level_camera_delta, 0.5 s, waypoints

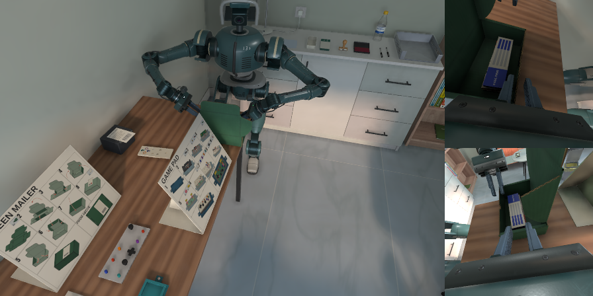R -131 929 1259, 78 59 -20, -24 0 -97, 28. L 76 975 1274, -74 65 20, 25 -1 97, 23. Base. Camera 1048, -1 68 73, 100 1 0

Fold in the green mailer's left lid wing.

R570535545502498506492 L560470450500500500520 B500500500
